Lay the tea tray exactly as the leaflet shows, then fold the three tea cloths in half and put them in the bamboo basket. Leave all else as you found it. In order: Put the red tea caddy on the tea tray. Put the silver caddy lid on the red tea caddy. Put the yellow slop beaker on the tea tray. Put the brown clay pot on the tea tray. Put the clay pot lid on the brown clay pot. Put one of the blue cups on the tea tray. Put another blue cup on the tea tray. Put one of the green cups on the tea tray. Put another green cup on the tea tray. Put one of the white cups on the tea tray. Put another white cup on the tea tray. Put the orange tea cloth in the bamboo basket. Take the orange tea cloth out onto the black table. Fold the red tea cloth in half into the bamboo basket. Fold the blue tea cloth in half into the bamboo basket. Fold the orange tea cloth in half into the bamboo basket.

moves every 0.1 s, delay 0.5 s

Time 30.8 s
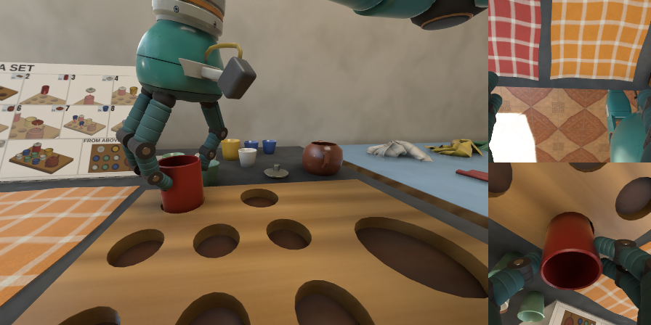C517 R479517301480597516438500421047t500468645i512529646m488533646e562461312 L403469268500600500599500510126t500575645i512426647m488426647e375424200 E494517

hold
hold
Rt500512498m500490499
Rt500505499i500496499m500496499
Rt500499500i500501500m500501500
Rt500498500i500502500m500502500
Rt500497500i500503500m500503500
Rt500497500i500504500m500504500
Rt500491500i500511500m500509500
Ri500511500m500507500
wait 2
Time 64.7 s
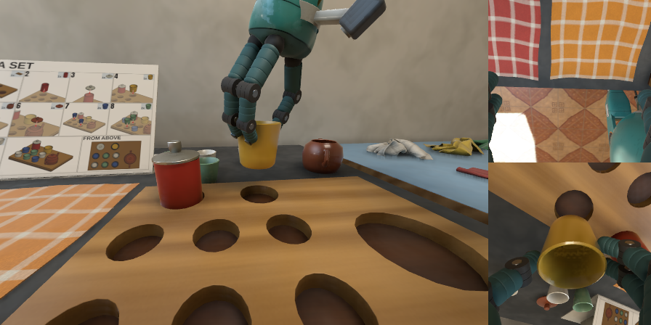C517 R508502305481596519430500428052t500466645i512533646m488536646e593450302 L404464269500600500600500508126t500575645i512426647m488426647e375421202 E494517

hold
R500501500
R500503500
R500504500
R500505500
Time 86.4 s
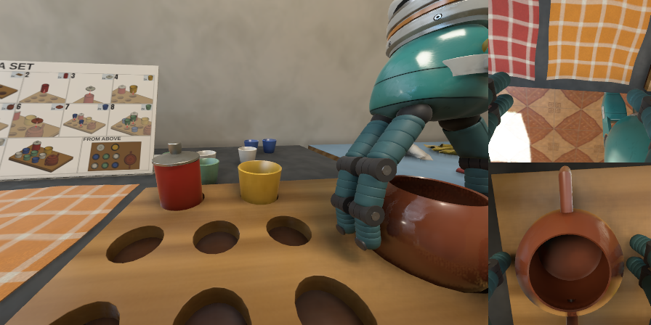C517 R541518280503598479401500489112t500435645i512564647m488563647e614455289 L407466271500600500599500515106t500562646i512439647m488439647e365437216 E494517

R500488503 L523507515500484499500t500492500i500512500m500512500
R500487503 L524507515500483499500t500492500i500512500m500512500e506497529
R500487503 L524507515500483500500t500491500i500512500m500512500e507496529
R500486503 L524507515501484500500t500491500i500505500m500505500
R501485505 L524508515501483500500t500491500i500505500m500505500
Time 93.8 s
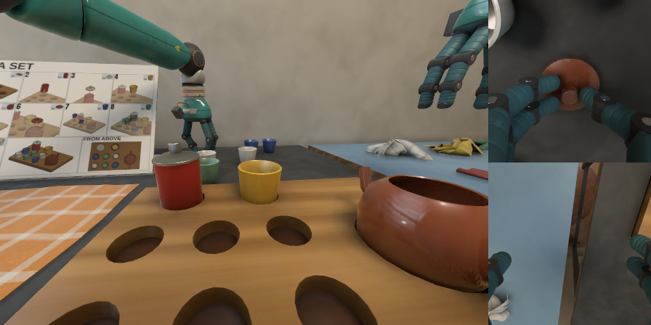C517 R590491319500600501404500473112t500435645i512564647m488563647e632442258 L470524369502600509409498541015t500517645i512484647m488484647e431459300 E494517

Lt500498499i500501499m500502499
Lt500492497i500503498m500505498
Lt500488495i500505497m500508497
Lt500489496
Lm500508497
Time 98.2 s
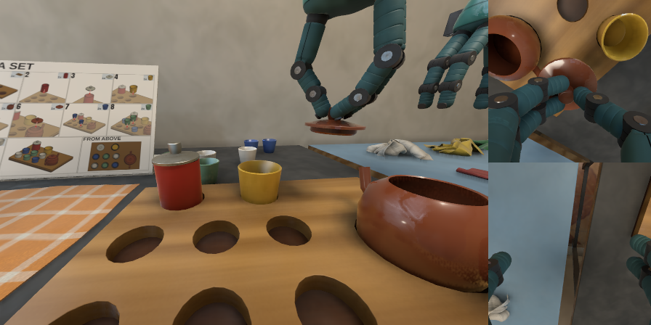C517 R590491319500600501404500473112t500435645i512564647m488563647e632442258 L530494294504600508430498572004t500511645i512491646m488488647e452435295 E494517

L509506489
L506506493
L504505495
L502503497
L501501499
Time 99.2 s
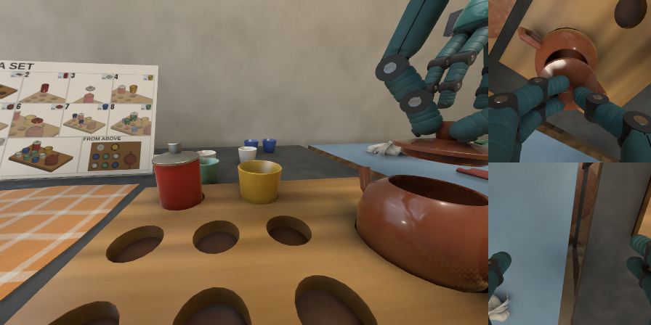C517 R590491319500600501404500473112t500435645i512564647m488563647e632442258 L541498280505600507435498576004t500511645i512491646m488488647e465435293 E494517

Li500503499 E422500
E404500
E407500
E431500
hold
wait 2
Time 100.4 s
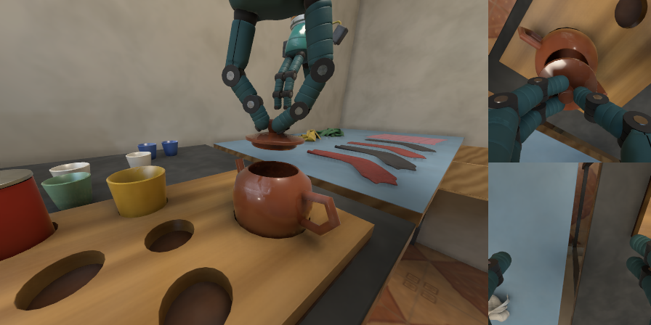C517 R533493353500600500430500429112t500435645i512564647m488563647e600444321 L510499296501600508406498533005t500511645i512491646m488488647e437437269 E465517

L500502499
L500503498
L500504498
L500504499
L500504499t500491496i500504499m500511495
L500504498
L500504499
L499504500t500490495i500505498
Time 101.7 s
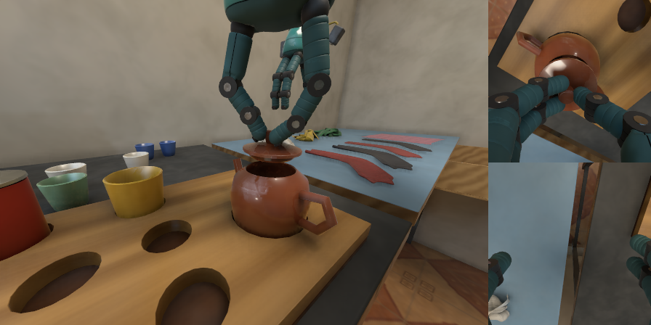C517 R532493353500600500431500428112t500435645i512564647m488563647e599444322 L509503295501600508405498533004t500511645i512491646m488489646e436439269 E465517

L500504499
L500504500
L500503500
L500503500
L500504500
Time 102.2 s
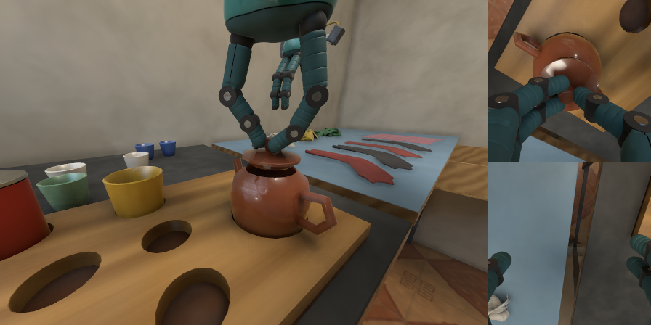C517 R532493353500600500431500428112t500435645i512564647m488563647e599444322 L509505295501600508405498533004t500511645i512491646m488489647e436440269 E465517

L500504500
L500504500
L500504500
L500500500t500488495i500506498m500513495
Lt500488494
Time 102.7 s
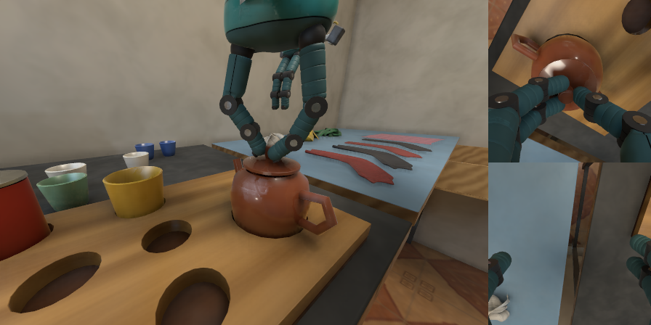C517 R532493353500600500431500428112t500435645i512564647m488563647e599444322 L509507294501600508405498533004t500511645i512491646m488489647e436441269 E465517

hold
hold
hold
hold
Lt500490496i500505498m500510496
Lt500496499i500502500m500504499
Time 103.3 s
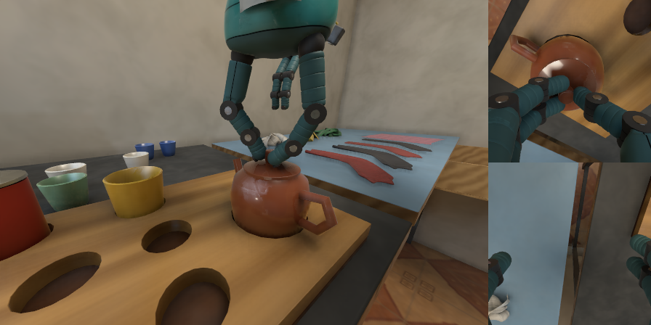C517 R532493353500600500431500428112t500435645i512564647m488563647e599444322 L509508294501600508405498533004t500511645i512492646m488489647e436441269 E465517

Lt500501500i500499500m500499500
Lt500502500i500498500m500498500
Lt500503500i500496500m500497500
Lt500504500i500495500m500496500
Lt500511500i500486500m500488500
Lt500513500i500483500m500486500
Li500487501m500490500
Lt500506500
Li500498500
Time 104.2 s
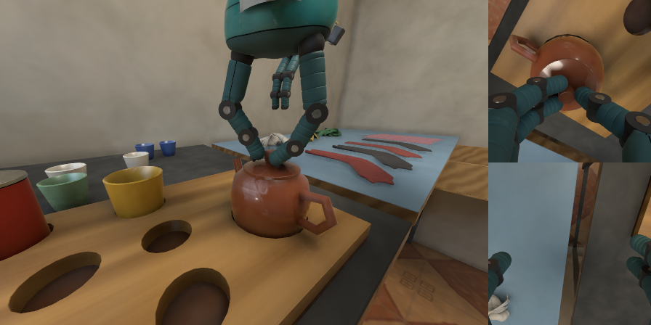C517 R532493353500600500431500428112t500435645i512564647m488563647e599444322 L509508294501600508405498533011t500515646i512488646m488485647e436441269 E465517

hold
hold
hold
R497500502t500509500i500493500m500493500 L500497500
R495500504501499501500t500514500i500488500m500488500 L500493500
R492500506501498501500t500512500m500488500 L500490500
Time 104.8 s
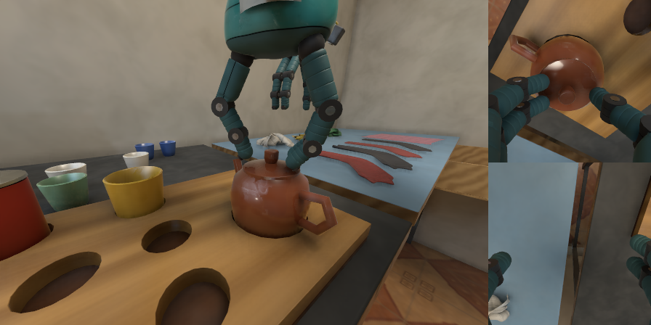C517 R532493353500600500431500428112t500435645i512564647m488563647e599444322 L509508294501600508405498533038t500528646i512473647m488473647e436441269 E465517

R491499507501498501500t500507500i500489500m500488500 L500487500
R489499509501498502500t500504500i500488500m500488500 L499484500
R487500510501498502500t500503500i500490500m500495500 L499481500
R485500511502498502500t500505500i500495500m500495500 L496479499
R484499512502497502500t500508500i500497500m500497500 L490478499
R482499514502497502500t500502500i500496500m500495500 L481483499500499500500
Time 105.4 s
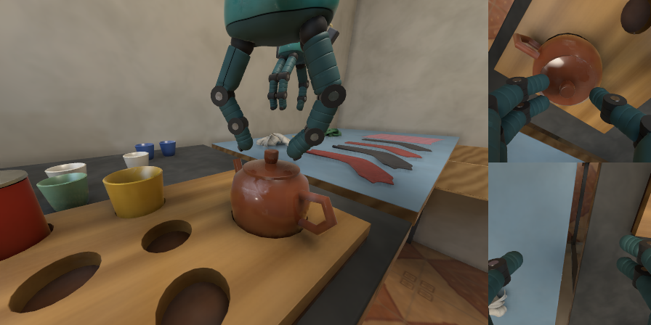C517 R529493356498600502432500427087t500447646i512552647m488551647e597445324 L509504294501600508405498533038t500528646i512473647m488473647e436439269 E465517

R480499515502497503500i500499500m500498500 L474488498499498500500
R478499516503496503500t500502500 L469492498498498500500
R477499516503496503500t500507500i500495500m500495500 L466495498498499500500
R475500514503496503500t500503500i500501500m500501500 L465497497498499501500
R474501512503496503500t500501500i500501500 L465497497498498501500
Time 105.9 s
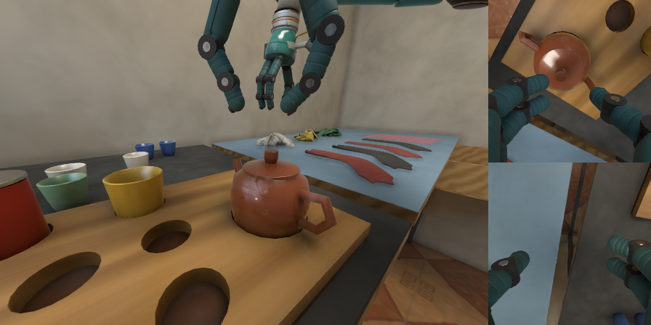C517 R520492363494600504436499423071t500454646i512542647m488542647e590448329 L504493294501600508405498532038t500528646i512473647m488473647e432434266 E465517

R474501511503496503500 L466496498
R473501510502496503500e481503507 L466496497499499500500
R472502508502495503500e480502507 L465497497498498500500
R472502505501495503500e480503506 L466497497498498500500
R472503504501495503500 L466497496498498500500
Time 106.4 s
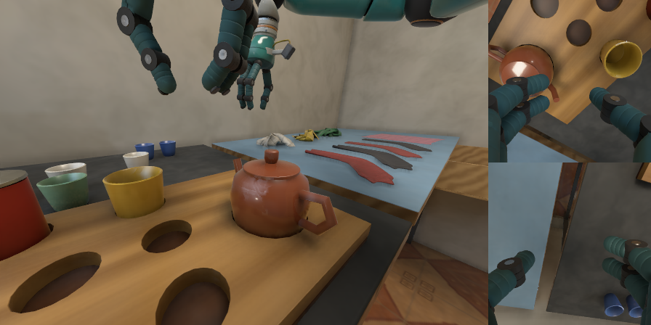C517 R507492371488599508442500419067t500457646i512541647m488541647e580451335 L486490293500600505404499529038t500528646i512473647m488473647e417434259 E465517

R472504503501495502500 L466498494
R472503501501495502500 L466497493499499501500
R472503499501495503500 L466498491498498501500
R472504499502495503500 L467499489
R471504499502495502500 L468500487500499500500
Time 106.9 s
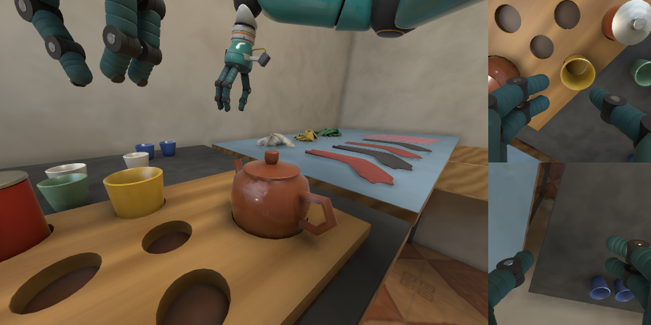C517 R492494375482598509450499414068t500457646i512542647m488542647e568453339 L467488291500600502403500526038t500528646i512473647m488473647e403436250 E465517

R471504499501495502500 L468501486500498500500
R471504499501495502500 L469501485
R472504499501495503500 L470501483
R472504499501495503500 L470501482500499501500
R472504499501496502500 L471502482500498500500
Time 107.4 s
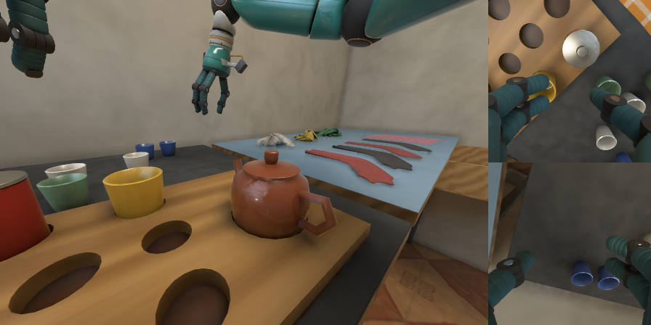C517 R476495375477597510458499409068t500457646i512542647m488542647e556456341 L448487286500600501403500523038t500528646i512473647m488473647e391438237 E465517

R471504498501496502500 L471502482500498500500
R472504498501495502500e478500497 L471502481
R474503499501495502500 L471502482500499500500
R475503500501496503500 L472502483499499500500e494500470
R476504499501496502500 L474502484499499501500
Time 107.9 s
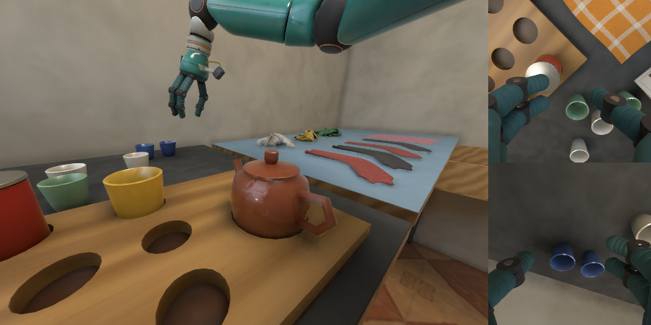C517 R460498375472596509467499406068t500457646i512542647m488542647e543459341 L431488276500600501402500521038t500528646i512473647m488473647e382440220 E465517

R478504499501496502500 L476502484500499501500
R479504499501496502500 L477501485500499500500
R481505500501497502500 L479501487500499500500
R484507500501498502500 L481501488500499500500
R487510500 L483501489
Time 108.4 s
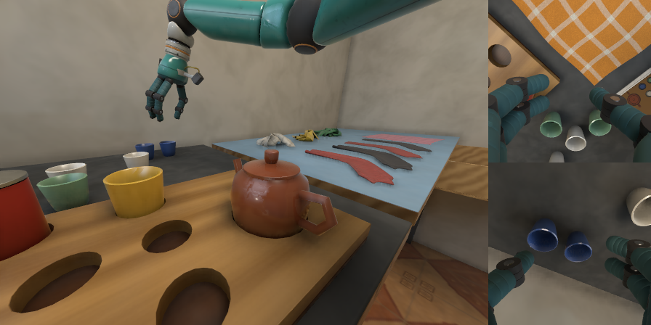C517 R445500374468594507476499403068t500457646i512542647m488542647e530459339 L415489267500600500402500519038t500528646i512473647m488473647e377441203 E465517

R490511501500499500500 L485501491500499500500
R493512501 L487501492
R495511501 L488501492
R497510501 L490501494
R498508501 L492501495500499501500
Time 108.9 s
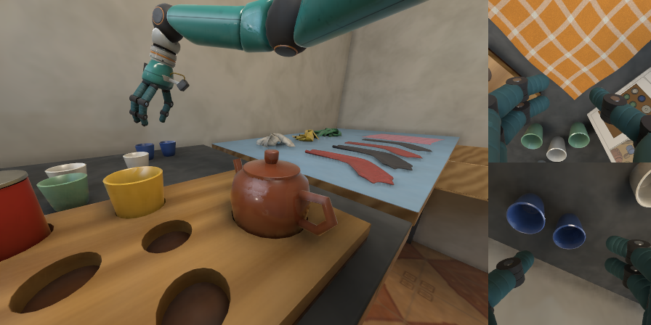C517 R435503374465593507480500402068t500457646i512542647m488542647e521461337 L404489260500600501402500517038t500528646i512473647m488473647e376442190 E465517

R497507500 L494500496
R497505500 L495500497
R499503500
hold
hold
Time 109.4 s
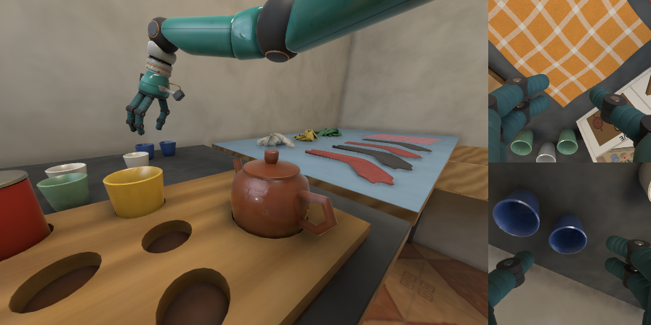C517 R433509374465593507481500402068t500457646i512542647m488542647e518464335 L398490256500600501401500516038t500528646i512473647m488473647e377443184 E465517

hold
R497503502500497500500
R494507503500493501500t500505500i500496500m500496500
R492510503500491502500t500503500i500498500m500498500
R493513504500491501500t500508499i500494499m500494499
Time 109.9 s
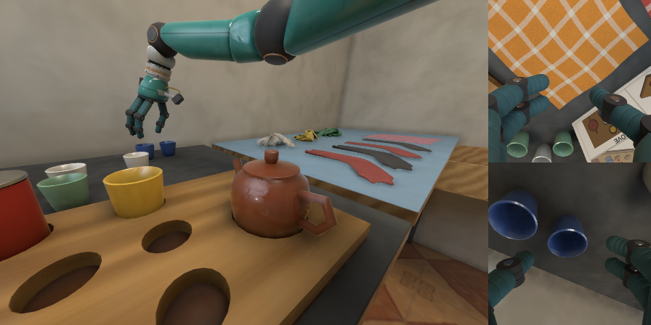C517 R432510374465593507481500402068t500457646i512542647m488542647e518465335 L397490255499600501401499516038t500528646i512473647m488473647e377443183 E465517

R494514503500493501500t500499500i500499500m500499500
R496514502t500499500
R498515501
R499514500i500501500m500501500
R500510500
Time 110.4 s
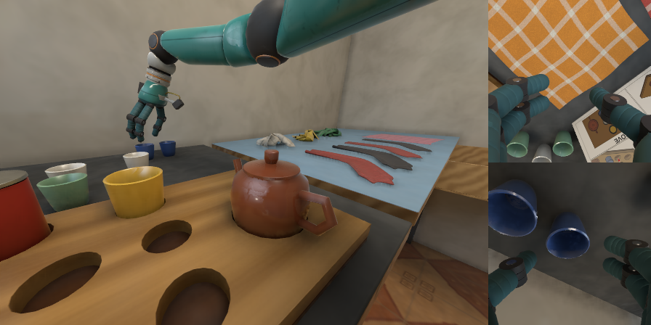C517 R429515376463593502493499400062t500461645i512539647m488539647e512467332 L397490255499600501401499516038t500528646i512473647m488473647e377443183 E465517

R500506500
R500504500
hold
hold
hold
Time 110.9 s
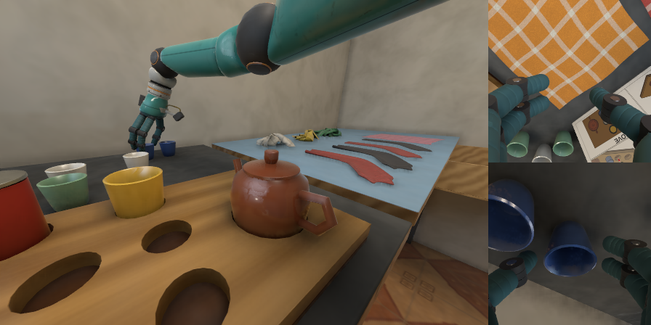C517 R428522376462593501496499400062t500460645i512539647m488539647e510470331 L397490255499600501401499516038t500528646i512473647m488473647e377443183 E465517

Rt500505500i500495500m500495500
hold
Rt500505500i500495500m500495500
Rt500505500i500495500m500495500
Rt500505500i500495500m500495500
Rt500505500i500495500m500495500
Rt500505500i500495500m500495500
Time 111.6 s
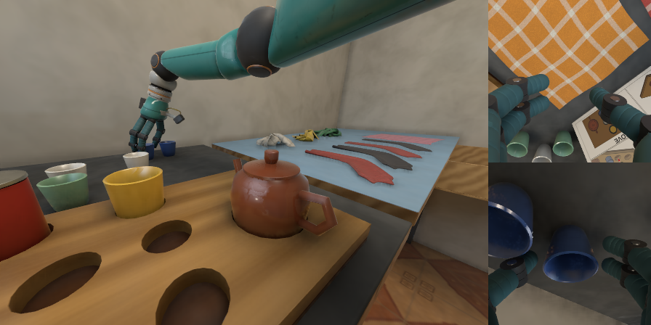C517 R428523376462593501496500400057t500463646i512536647m488536647e510471331 L397490255499600501401499516038t500528646i512473647m488473647e377443183 E465517

Rt500505500i500495500m500495500
Rt500499500i500495500m500500499
Rt500499500i500495500
Ri500495500
Ri500495500
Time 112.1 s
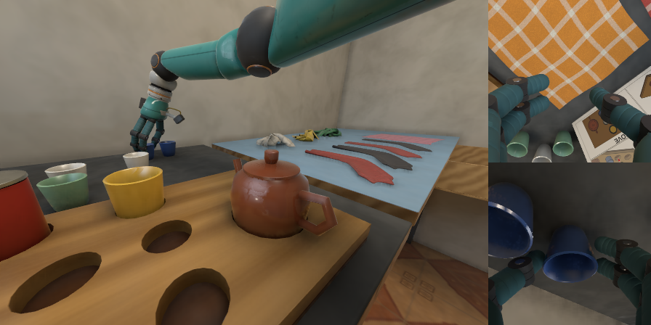C517 R428523376462593501496500400045t500469646i512530647m488531647e510471331 L397490255499600501401499516038t500528646i512473647m488473647e377443183 E465517

Rt500504499i500498499m500499500
Rt500509498i500496499m500495500
Rt500513497i500494498m500492499
Ri500492498
Rt500511497i500491497m500491498
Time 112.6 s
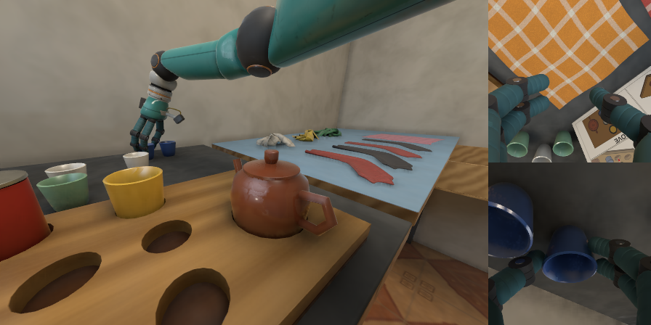C517 R428523376462593501496500400043t500468646i512524647m488531646e510471331 L397490255499600501401499516038t500528646i512473647m488473647e377443183 E465517

Rt500509498i500492498m500492499
Rt500507498i500493498m500494499
hold
Rt500508498
R500497500t500509498m500493499
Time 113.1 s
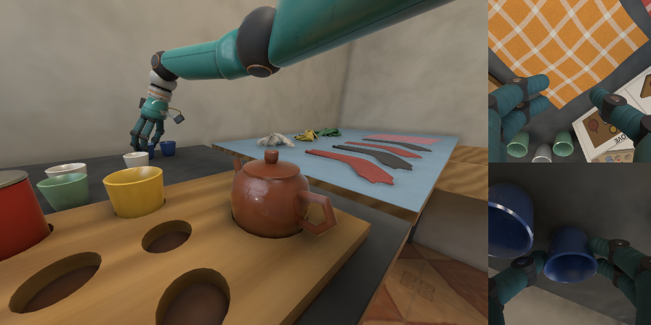C517 R428523376462593501496500400039t500471645i512524647m488530646e510471331 L397490255499600501401499516038t500528646i512473647m488473647e377443183 E465517

R501493499t500510498i500492498m500492499
R503488498t500512498i500491498m500491499
R504483497t500512497m500491498
R505478496t500508499i500494499m500494499
R505473495t500508498e511485506
R506470491e514483507
R508468484500501499500
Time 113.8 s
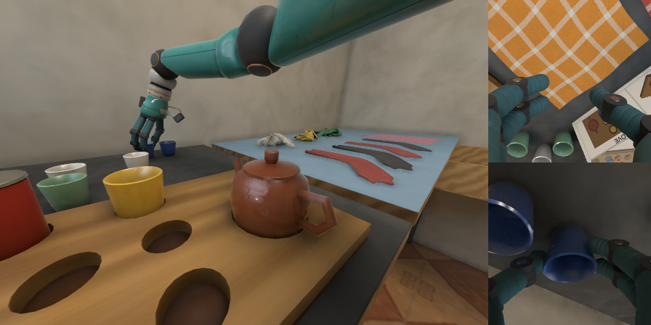C517 R428521376462593501496500400039t500471645i512524646m488530646e511470332 L397490255499600501401499516038t500528646i512473647m488473647e377443183 E465517

R509472474500503500500
R508480465500506500500
R507487459500508500500
R507490456500508500500
R507492455499508500500t500509498i500493498m500493499
